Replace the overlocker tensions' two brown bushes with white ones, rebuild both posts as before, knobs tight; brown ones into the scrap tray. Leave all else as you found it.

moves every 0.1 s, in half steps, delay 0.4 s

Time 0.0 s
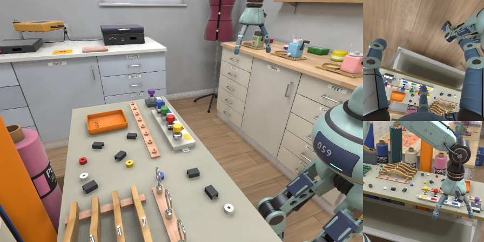C530 R570543476501600500526500404142t500418647i571541647m429541647e612443409

hold
B504498500
B513492500
B526485500
B538479500
B546474500
B550472499
B550472499
B547473500
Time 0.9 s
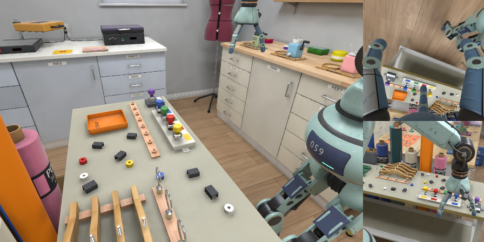C530 R562542478500600500526500404142t500418647i571541647m429541647e606443411

B540477500
B529483500
B516491500
hold
hold
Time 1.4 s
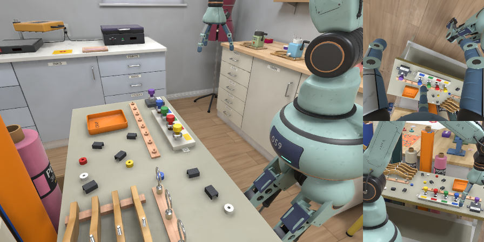C530 R532543485501600500526500403142t500418647i571541647m429541647e577443418

hold
hold
hold
hold
hold
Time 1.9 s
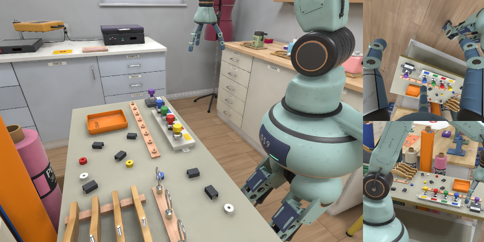C530 R526543487501600500526500403142t500418647i571541647m429541647e568443421

R496504489500516500500t500503500i497498500m503498500
R490510474499534502500t500512500i490494500m510494500
R480520452499538502500i490494500m510494500
R471528432500538500500t500510499i491495499m509495499
R466532419500540500500t500507499i491495499m509495499
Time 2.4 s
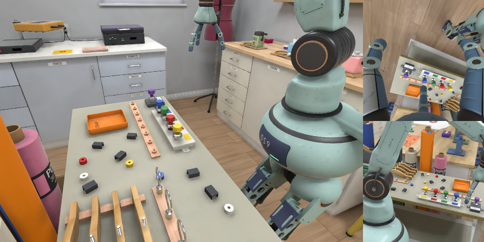C530 R526543487501600500525500403142t500418647i571541647m429541647e568443421

R464534414500540500500t500506500i490495500m510495500
R465536412498538499500t500505500i489494500m511494500
R465536412497540501500t500506500i489494500m511494500
R464534414497540501500t500507500i490494500m510494500
R466534414497538501500t500508500i490494500m510494500
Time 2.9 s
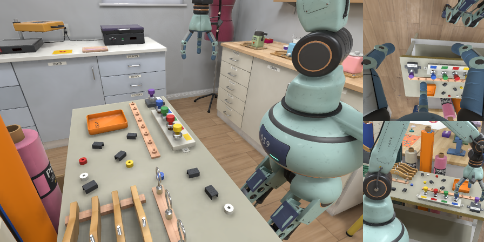C530 R518549470500600501488501401114t500434646i556532646m444532646e568442415

R464536414500540500500t500509500i490494500m510494500
R464534414500540500500t500509500i490494500m510494500
R464534414497538501500t500509500i490494500m510494500
R464534414497538501500t500512500i490494500m510494500
R464536414497540501500t500512500i490494500m510494500
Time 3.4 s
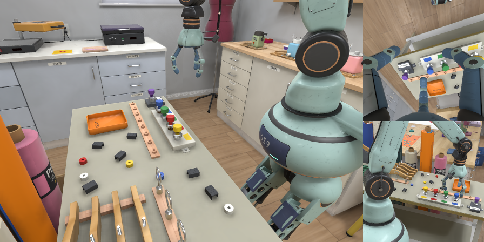C530 R509559446500600500453500412084t500444646i540523647m460523647e565442409

R466534414499540502500t500512500i496497500m504497500
R467534417500540500500t500512500i496498500m504498500
R468530426497540501500t500505500i499499500m501499500
R476522445497540501500t500507498i487493496m513493496
R486514467497536501500t500504500i499499500m501499500
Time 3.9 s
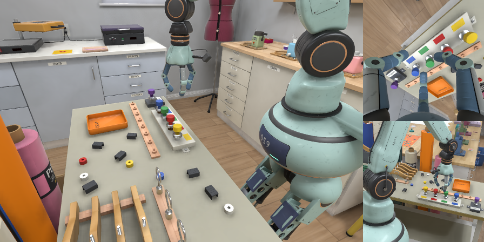C530 R499569422500600501424501435050t500461646i526515647m474515647e558445404

R493506486499522502500t500510497i489494495m511494495
Rt500502501i505503502m495503502
R500500500
R500500500498500499500t500497502
hold
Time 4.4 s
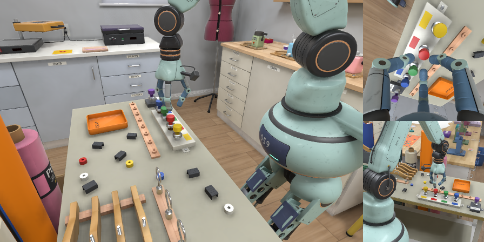C530 R493575407500600500406500465032t500473646i519511645m481511645e551448400

hold
R502500501500546500500
R502500501500592500500
R500500500500606500500
R498500499500606500500
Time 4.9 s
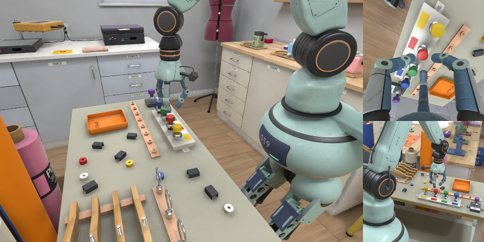C530 R492575407500600500406500466037t500474647i523513647m477513647e551449399

R500500500498608499500
R500500500498610499500
R500500500501608498500
R500500500501610498500
R500500500500608500500
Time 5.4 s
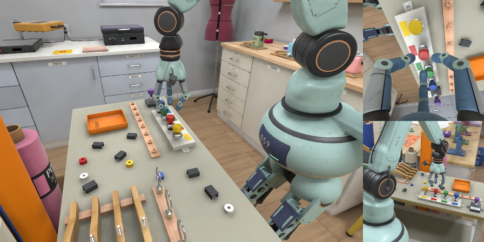C530 R492575407500600500408500539037t500474647i523513647m477513647e551448399

R500500500500608500500
R500500500500610500500
R500500500500610500500
R500500500500608500500
R500500500500608500500
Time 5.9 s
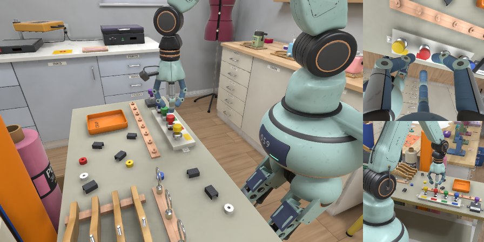C530 R492575407500600500496500600037t500473647i523513647m477513647e550449399

R500500500500608500500
R500500500500600500500
R500500500500564500500
R500500500500522500500
hold
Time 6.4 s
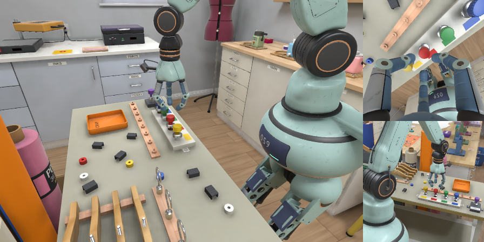C530 R492575407500600500584500554037t500473647i523513647m477513647e551449399

hold
hold
R500510500500504500500
R499522502500510500500
R499540502500510500500
R498552504500510500500
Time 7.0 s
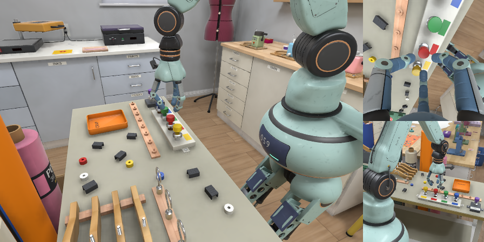C530 R492575407500600500598500519037t500474647i523513647m477513647e551449399

R498544504500510500500
R499528502500510500500
R502514501
hold
hold
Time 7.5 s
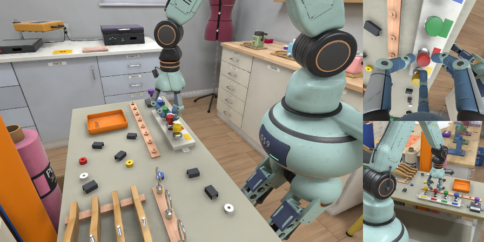C530 R492584408500600500599500511037t500473647i523513647m477513647e545452400

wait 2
R498500499502498501500t500505500i495497500m505497500
R499500497502494501500
R501500498500494500500t500505500i495497500m505497500
R500500500500486500500t500505500i495497500m505497500
R499500502500450500500t500505500i495497500m505497500
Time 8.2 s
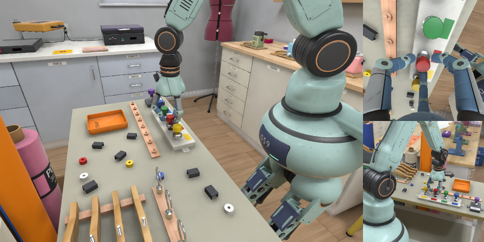C530 R492587408500600500600500507037t500473647i523513647m477513647e542454400

R500500500500412500500t500501500i499499500m505497500
R500500500500396500500t500504498i494495497m506497497
R500500500500392500500t500511495i486491492m514493492
R500500500500390500500t500517491i478486486m521489486
R500500500500390500500t500518491i478486486m522488486
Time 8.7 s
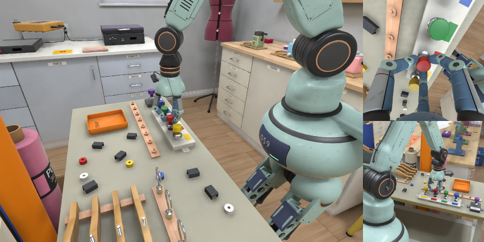C530 R492587408500600501598500519025t500480647i518511648m483510647e542454400

R500500500500390500500
R501498498500390500500
R501498498502390501500
R500498500502392501500
R500498500501390498500
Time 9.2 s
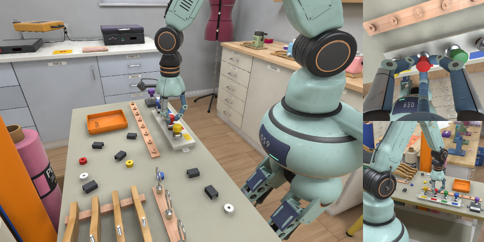C530 R492587408500600500528500596021t500481646i516510647m485509647e542454400

R500498500501392498500
R500498500500390500500
R501498498500392500500
R501498498500392500500
R500498500500390500500
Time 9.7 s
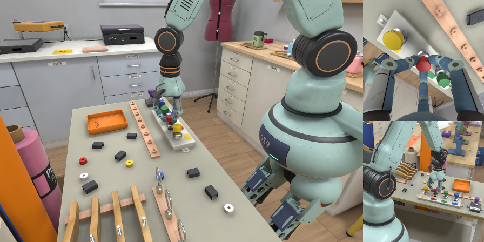C530 R492587408500600501432499573021t500482646i516510647m485509647e542454400

R500498500500390500500
R500498500502392501500
R500498500502392501500
R500498500501390498500
R500498500501390498500
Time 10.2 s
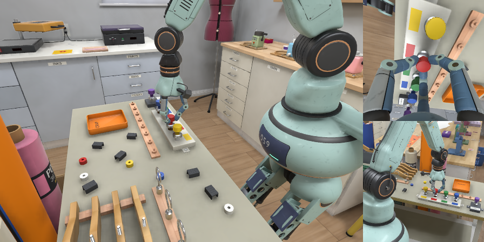C530 R492587408500600500402500479021t500482646i516510647m484509647e542454400

R500498500500390500500
R500498500500392500500
R500498500500390500500
R500498500502390501500
R500498500502392501500
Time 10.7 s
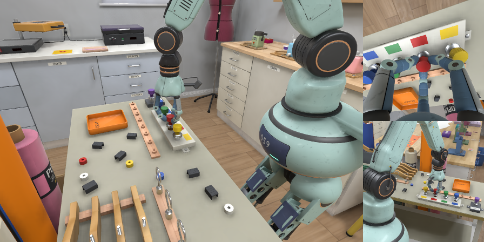C530 R492587408500600501468501405021t500482646i516510647m484509647e542454400

R500498500500392500500
R500498500500400500500
R500498500500436500500
R500498500500476500500
hold
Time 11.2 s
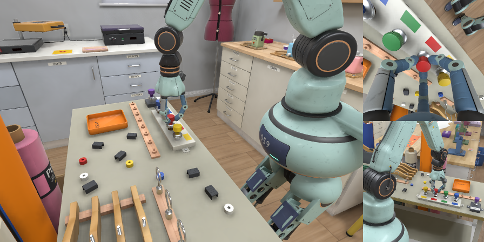C530 R492587408500600501565501424021t500482646i516509647m484509647e542454400

hold
hold
hold
hold
R501498498
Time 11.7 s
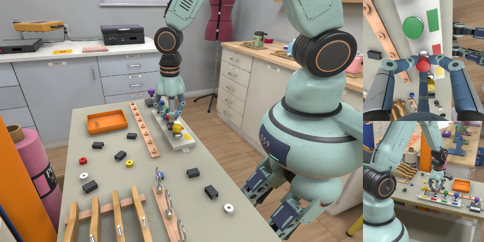C530 R492587408500600501593500464021t500482646i516509647m484509647e542454400

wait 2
R500498500500504500500t500509496i489493494m512493494
R500498500500508500500t500499500i499500500m501500500
R501498498500508500500t500498500i502501500m498501500
R500498500500514500500t500496500i503502500m496502500
R500498500500550500500t500495499i504503499m494503499
R500500500500588500500t500495500
R500500500500604500500t500498500
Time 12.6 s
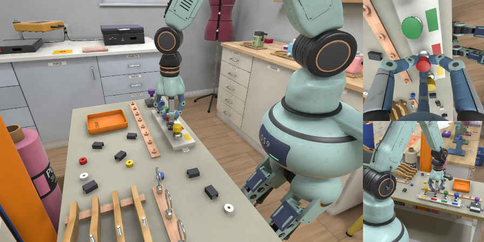C530 R492587408500600501592500461023t500481646i517510647m484509647e542454400

R500500500499608502500
R500500500499608502500
R500500500498610499500
R500500500498610499500
R500500500500608500500
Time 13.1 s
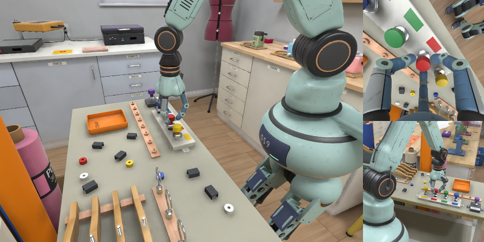C530 R492587408500600501557501418035t500474646i522513646m478513646e543454400

R500500500500606500500
R500500500500608500500
R500500500500610500500
R500500500498610499500
R500500500497608501500
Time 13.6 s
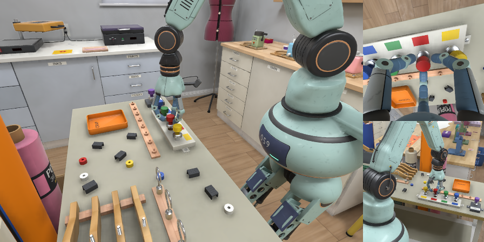C530 R492587408500600501458500409035t500475646i522513646m478513646e543454400

R500500500500608500500
R500500500500608500500
R500500500500608500500
R500500500500608500500
R500500500500608500500
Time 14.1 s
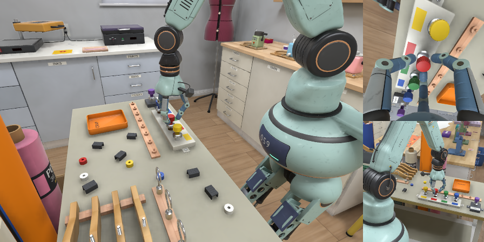C530 R492587408500600500401500489035t500475646i522513646m478513646e543454400

R500500500499608502500
R500500500499608502500
R500500500500610500500
R500500500500608500500
R500500500500608500500
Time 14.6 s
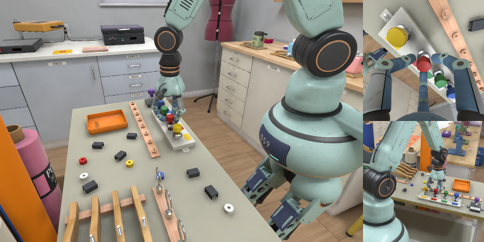C530 R492587408500600501439499579035t500475646i522513646m478513646e543454400

R500500500500608500500t500504500i496498500m504498500
R500500500499608502500
R500500500499602502500t500504500i496498500
R500500500500566500500t500504500i496497500m504498500
R500500500500520500500t500504500i496497500m504498500
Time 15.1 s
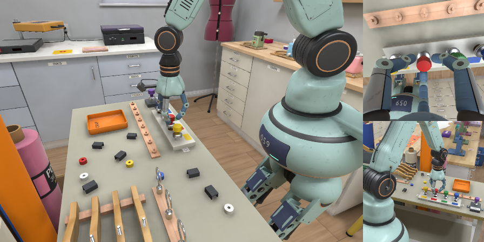C530 R492587408500600501536499593035t500475646i522513646m478513646e543454400

R500500500500466500500t500499500i500499500m504498500
R502500501500420500500m501499500
R500500500500400500500t500506497i492495496m506497497
R500500500500398500500t500513495i485491492m513493493
R500500500500396500500t500517493i480488489m519490489
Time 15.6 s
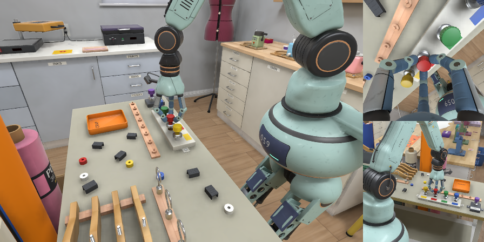C530 R492587408500600501587500549025t500480647i518510647m483510646e543454400

R500500500500396500500
R500498500502398501500
R500498500502398501500t500513494i482487489
R500500500501398498500m519492489
R500498500501396498500
